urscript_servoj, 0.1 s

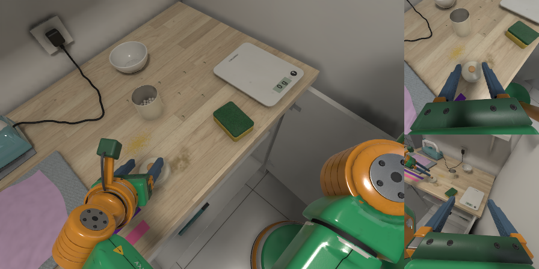R joints 93 39 -27 121 -78 89 20, 317 -19 1268, 41 76 -50, 90 -41 12, 80. L joints 104 144 -93 96 -67 67 -54, 185 493 999, 69 0 -73, 0 -100 0, 50. Torso joints 831. Camera -5 335 1434, 50 7 -86, -1 -100 -9
servoj([1.6235, 0.6880, -0.4717, 2.1125, -1.3659, 1.5460, 0.3525]) # right
rq_move(0) # right
servoj([1.8088, 2.5205, -1.6318, 1.6824, -1.1647, 1.1748, -0.9350]) # left
rq_move(95) # left
set_torso([0.831])

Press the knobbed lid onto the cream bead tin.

servoj([1.6251, 0.6868, -0.4724, 2.1112, -1.3666, 1.5462, 0.3528]) # right
servoj([1.7569, 2.5457, -1.6673, 1.7035, -1.1369, 1.1058, -0.9521]) # left
